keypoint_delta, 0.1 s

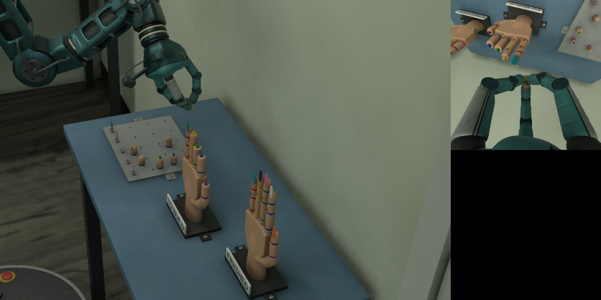R -44 813 1310, 43 90 1, -5 1 100, 8, tips 0 -12 150, 11 6 150, -11 6 150. Base. Camera 1088, 3 58 81, 100 -5 0

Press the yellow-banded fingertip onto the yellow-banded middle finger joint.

R533490472468511458437521531t500536470i458476452m542476452 B500500500
